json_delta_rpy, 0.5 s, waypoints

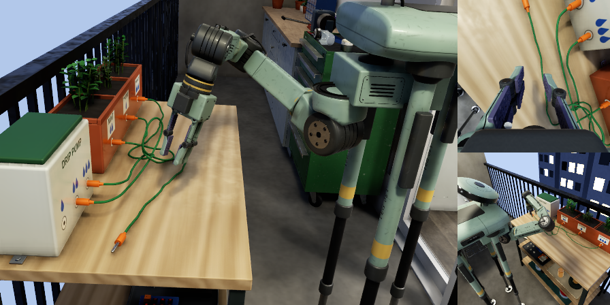R 611 105 139, 30 9 -95, 84 -50 21, 32. Base. Camera 560 981 539, -7 -91 -41, -100 5 7

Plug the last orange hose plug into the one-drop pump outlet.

{"arm": {"position": {"x": 94.4, "y": 140.8, "z": -53.1}, "rotation": {"roll": 5.4, "pitch": 11.1, "yaw": 22.1}}}
